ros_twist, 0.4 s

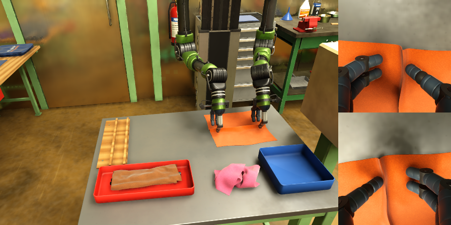R 497 -73 866, -2 0 -100, -99 -12 2, 33, tips 0 -26 145, 12 25 146, -12 25 146. L 472 127 866, -2 0 -100, 99 12 -2, 34, tips 0 25 144, 12 -26 146, -12 -26 146. Base. Camera 1450 -241 1560, -84 -4 -54, -3 100 -4

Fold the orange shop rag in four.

right_twist: {linear: {x: 0.000, y: 0.000, z: 0.000}, angular: {x: 0.00, y: 0.00, z: 0.00}}
right_gripper: {position: 0.044}
right_thumb: {thumb_x: 0.000, thumb_y: 0.000, thumb_z: 0.000}
right_index: {index_x: 0.000, index_y: 0.000, index_z: -0.001}
right_middle: {middle_x: 0.000, middle_y: 0.001, middle_z: -0.002}
left_twist: {linear: {x: 0.000, y: 0.000, z: 0.000}, angular: {x: 0.00, y: 0.00, z: 0.00}}
left_gripper: {position: 0.044}
left_thumb: {thumb_x: 0.000, thumb_y: 0.000, thumb_z: 0.001}
left_index: {index_x: 0.000, index_y: -0.002, index_z: 0.001}
left_middle: {middle_x: 0.000, middle_y: -0.003, middle_z: 0.001}
cmd_vel: {linear: {x: 0.000, y: 0.000}, angular: {z: 0.000}}
